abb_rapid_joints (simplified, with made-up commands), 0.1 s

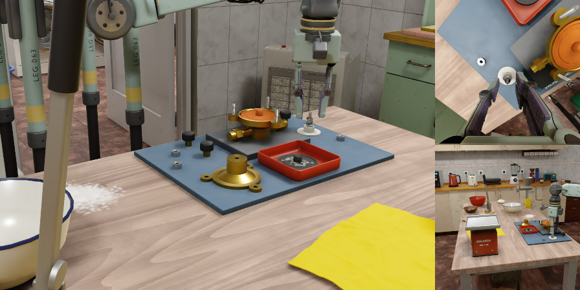R joints -71 101 84 101 78 94 15, 700 172 62, 0 0 -100, -71 -70 0, 32. Torso joints 501. Camera 1341 -631 371, -70 61 -36, 65 76 2
MoveAbsJ [-71.2,101.3,84.0,100.5,78.0,93.8,15.1], v10, fine, tool0;
g_MoveTo 31.7;
Set_torso [501.1];

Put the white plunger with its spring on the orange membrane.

MoveAbsJ [-71.3,100.0,85.6,101.4,79.6,92.3,14.7], v150, fine, tool0;
